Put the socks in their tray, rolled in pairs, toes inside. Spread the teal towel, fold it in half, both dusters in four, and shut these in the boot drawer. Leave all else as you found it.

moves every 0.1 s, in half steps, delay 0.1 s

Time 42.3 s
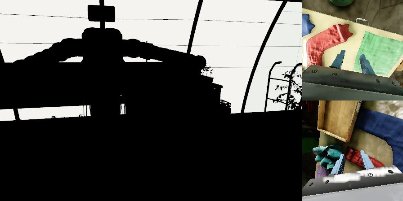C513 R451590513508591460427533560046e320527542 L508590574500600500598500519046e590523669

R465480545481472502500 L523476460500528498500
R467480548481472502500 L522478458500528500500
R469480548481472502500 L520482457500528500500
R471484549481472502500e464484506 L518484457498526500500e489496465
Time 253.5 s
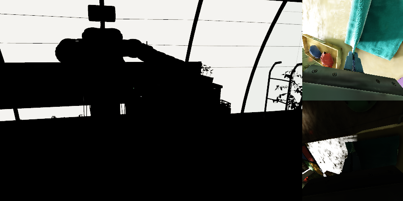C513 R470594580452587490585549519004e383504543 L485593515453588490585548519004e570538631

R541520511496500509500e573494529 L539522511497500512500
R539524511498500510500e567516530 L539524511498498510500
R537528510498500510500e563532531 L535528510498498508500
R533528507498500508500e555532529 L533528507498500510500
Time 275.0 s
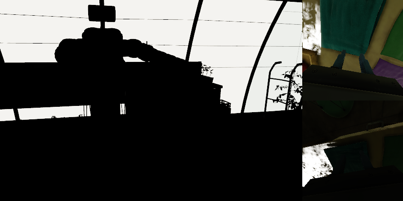C513 R482600584488599497597512522043e377506541 L495600526489599497597512522042e572536632

R413494485505500489500 L410492498503500488500e452504430
R443496491502500492500 L441496499502500492500e465506453
R478496499 L477496501
hold
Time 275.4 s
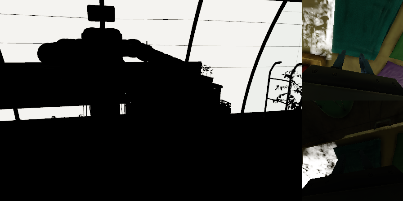C513 R470599582494600498597506522043e363505538 L483600525495600498597505523042e566536624

hold
hold
hold
R492496498 L492496498
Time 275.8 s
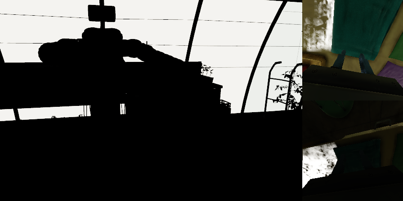C513 R471599582494600498597507522043e363505538 L483600525494600498597506522042e566536624

hold
R496498501 L496496501
hold
hold
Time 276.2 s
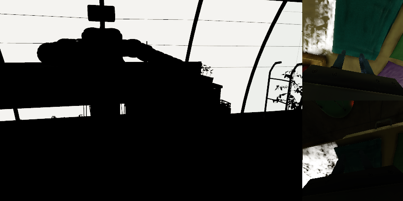C513 R470599582494600498597506522043e362505538 L483600525494600498597506522042e566536623

hold
B500502500
B500505500
B500511500
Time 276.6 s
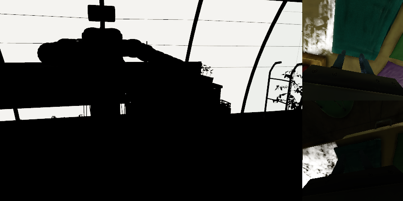C513 R471599582494600498597506522043e363505538 L483600525495600498597506522042e567536624

B500517500
B500523499
L502498502 B500528500
B500534500
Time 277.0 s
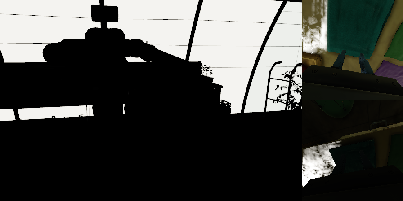C513 R480599584494600498597506522043e373505541 L493600527494600498597506522042e576536626

B500538500
B500542500
B500545500
B501549500
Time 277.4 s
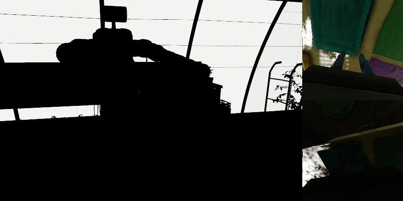C513 R495599587494600498597506522043e385505543 L507600530494600498597506522042e588536629

B501551500
B500554500
B500556500
B500556500
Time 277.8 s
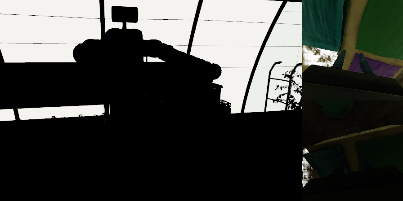C513 R519599592494600498597506522043e411505549 L532600536494600498597506522042e615536634

B500554500
B500555500
B500554500
B500551500
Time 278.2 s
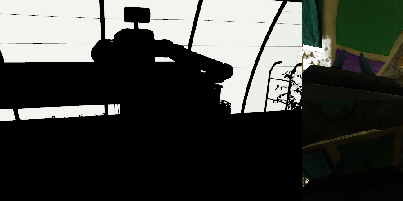C513 R541599598494600498597507522043e433505554 L554600541494600498597506522042e637536639

B500549500
B500545500
R496496501 B500542501
B500538500
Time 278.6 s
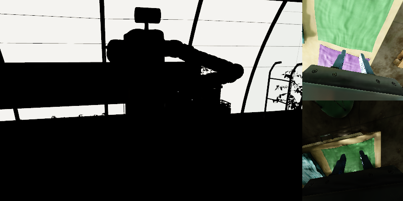C513 R558599601494600498597506522043e448505557 L571600544494600498597506522042e652536642

B500532500
B500527500
B500521500
B500516500
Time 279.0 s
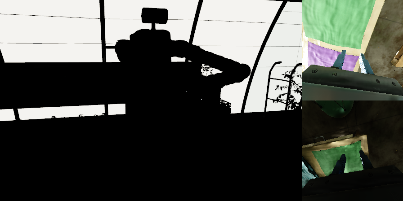C513 R571599604494600498597507522043e462505561 L584600547494600498597506522042e665536645

B500510500
hold
hold
hold
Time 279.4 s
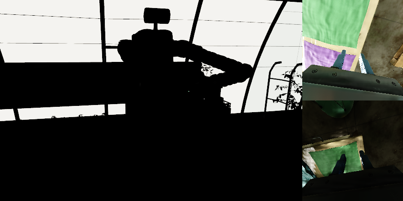C513 R575599605494600498597506522043e466505562 L587600548494600498597506522042e670536646

hold
hold
hold
R500532502500500500497 L499530504
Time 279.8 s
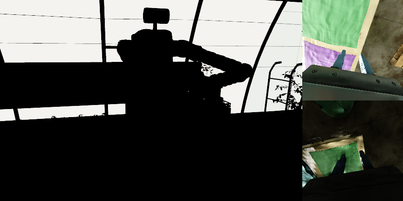C513 R574599605494600498597506522043e467505562 L587600548494600498597506522042e670536647

R500564502500500498495 L499562506500500498496
R500574502 L498574508
R500564500e507542506 L499562506500500498494
R500554502500500498500e507536506 L501552506
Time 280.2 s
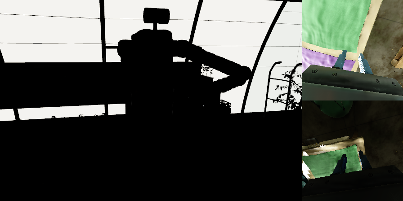C513 R575612605494600499597506522038e467513562 L587612549495600499597505522036e669541647

R501540504e505532505 L501538504
R499532504500500498500e501528504 L499530504
R498522502 L498520502
R498516502 L498516502
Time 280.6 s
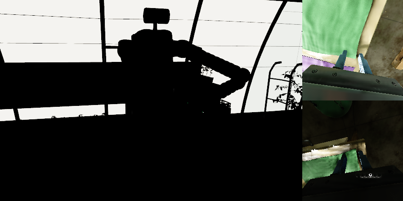C513 R575621605495600499597505522038e469518563 L588621550495600499597505522036e668545648

R498510502 L498512502
hold
R498502500
hold
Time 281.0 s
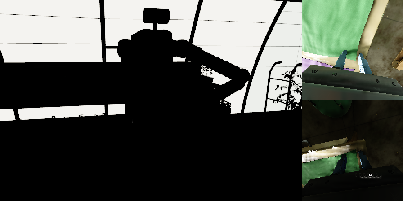C513 R575623605496600499597504522037e468520564 L588623549496600499597504522036e667546648

hold
R496502501500500502494 L496502501500500500495
R494502501500500502489 L494500501500500502490
R492502500 L492500500
R490502500500500502483 L489500502500500502494
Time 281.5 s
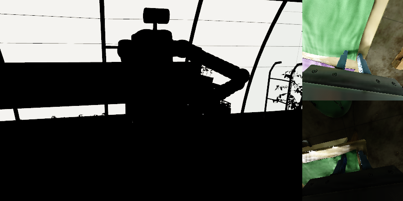C513 R575623605496600499597504522038e468520564 L588623549496600499597505522026e667546648

R488502499499500504500 L487500501500502502500
R486502499499500506478 L488500499499502504495
R486502499 L488500499499500504500
R488500499499502506492 L490500500499500504492
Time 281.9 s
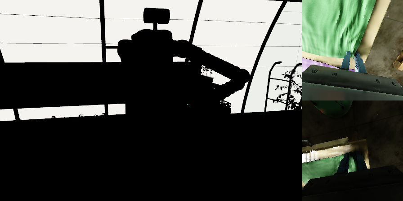C513 R574623605495600499597505522017e468520564 L586623549494600499597506522015e666547648

R486502499498502508492 L486500499499500506492e493504494
R488502499498500508495 L488500499499500506495
L492500500499500504500
hold
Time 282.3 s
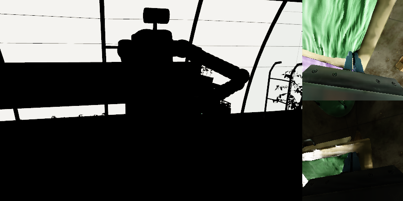C513 R572623604491600498597510522003e469519564 L584623549491600498597509522005e666547648

hold
hold
hold
hold
R494488501501500494500 L495488503501500494500
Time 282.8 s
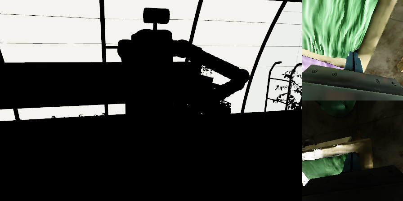C513 R572623604490599498597510522003e469519564 L584623549490599498597510522002e666547648

R489476502503500488500 L493476503503500488500
R485466501503500486500 L487466501503500486500
R482462498503500484500 L484462500503500484500
R474458496505500479500e430488493 L476456497505500479500
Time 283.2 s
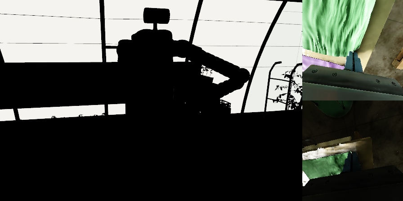C513 R570618604497600500597503522002e463518563 L582618549497600500598503522002e665545645

R464456494506500473500e403490493 L465452492506500473500
R455458492507500471500e385504499 L453454490507500471500
R447464490507500471500e374514507 L445464490507500469500
R441472487507500471500e372516514 L441470487507500471500
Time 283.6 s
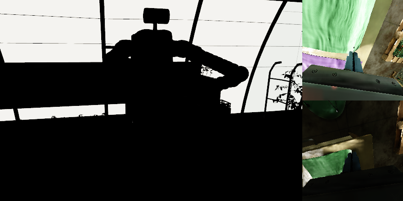C513 R561608602520598504596480522002e436516562 L573609546519598505596480521002e654539629

R441482489506500473500e373516519 L441480487507500471500
R441486487506500473500e375518525 L441486489507500471500e415480423
R441490487507500471500e376520534 L439488488506500473500e408454416
R439500488506500473500e381522539 L440498486506500475500e404440417
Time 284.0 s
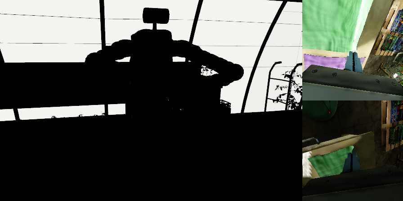C513 R548606598539592509589460520002e409519567 L561606543539592509589460520002e638533614

R439510488506500475500e390524543 L440506486504500474500e397440421
R445516490506500475500e400526545 L443516487504500474500e389444428
R451522491506500475500e414524544 L449520491505500477500e387450438
R457524492505500479500 L457520492504500480500e391464447
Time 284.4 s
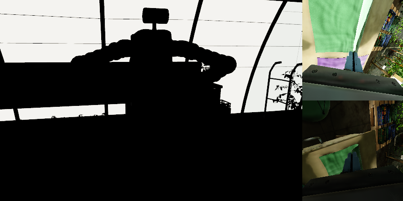C513 R536609596556582512580443518002e387524577 L548609540556582513580443518002e617519599

R464522494504500484500 L465520492504500484500e408480463
R473522494503500486500 L473520494503500486500e420502474
R480520498503500486500 L478520497503500488500e429518480
R488512499 L488512499502500492500
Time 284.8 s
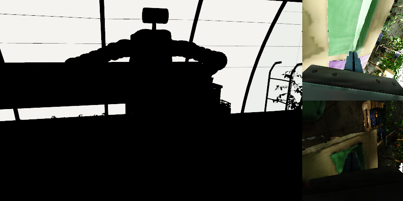C513 R529614594565575514573434517002e377526583 L542614538564575515573434517002e602517593

hold
hold
hold
hold
